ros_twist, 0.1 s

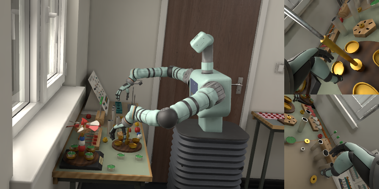R 502 -385 162, 0 -1 -100, 91 43 -1, 51, tips 13 8 105, 20 71 106, 6 71 105. L 516 92 51, 0 0 -100, -88 48 1, 53, tips 13 -7 105, 20 -72 105, 6 -71 105. Base. Camera 532 1634 689, -8 -97 -23, -99 6 9

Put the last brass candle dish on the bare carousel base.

right_twist: {linear: {x: 0.000, y: 0.000, z: 0.000}, angular: {x: 0.00, y: 0.00, z: 0.00}}
right_gripper: {position: 0.051}
right_thumb: {thumb_x: 0.000, thumb_y: 0.000, thumb_z: 0.000}
right_index: {index_x: 0.000, index_y: 0.000, index_z: 0.000}
right_middle: {middle_x: 0.000, middle_y: 0.000, middle_z: 0.000}
left_twist: {linear: {x: 0.000, y: 0.000, z: 0.000}, angular: {x: 0.00, y: 0.00, z: 0.00}}
left_gripper: {position: 0.049}
left_thumb: {thumb_x: 0.002, thumb_y: -0.021, thumb_z: 0.000}
left_index: {index_x: 0.000, index_y: 0.041, index_z: 0.010}
left_middle: {middle_x: 0.000, middle_y: 0.029, middle_z: -0.001}
cmd_vel: {linear: {x: 0.000, y: 0.000}, angular: {z: 0.00}}
